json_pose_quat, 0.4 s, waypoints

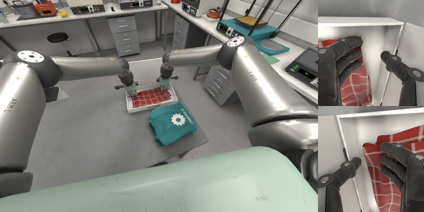R 722 -149 828, 37 1 -93, -93 -5 -37, 32, tips 0 -25 145, 23 24 147, 0 24 147, -23 24 146. L 704 86 830, 37 1 -93, 93 4 37, 32, tips 0 26 145, 23 -24 147, 0 -24 146, -23 -24 146. Base. Head -10 55. Camera 128 -13 1427, 56 -10 -82, -17 -98 0
{"right": {"position": [0.722, -0.149, 0.828], "rotation": [0.130, -0.713, 0.675, -0.134], "gripper": 0.032, "thumb": [0.000, -0.025, 0.145], "index": [0.023, 0.024, 0.147], "middle": [0.000, 0.024, 0.147], "ring": [-0.023, 0.024, 0.146]}, "left": {"position": [0.704, 0.086, 0.830], "rotation": [0.135, 0.678, 0.710, 0.133], "gripper": 0.032, "thumb": [0.000, 0.026, 0.145], "index": [0.023, -0.024, 0.147], "middle": [0.000, -0.024, 0.146], "ring": [-0.023, -0.024, 0.146]}, "base": [0.000, 0.000, 0.000], "head": [-0.175, 0.961]}

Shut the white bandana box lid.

{"right": {"position": [0.705, -0.151, 0.901], "rotation": [0.122, -0.716, 0.676, -0.126], "thumb": [0.000, -0.026, 0.145], "middle": [0.000, 0.025, 0.146], "ring": [-0.023, 0.023, 0.146]}, "left": {"position": [0.687, 0.085, 0.903], "rotation": [0.125, 0.681, 0.711, 0.126], "gripper": 0.033, "index": [0.023, -0.024, 0.146]}}
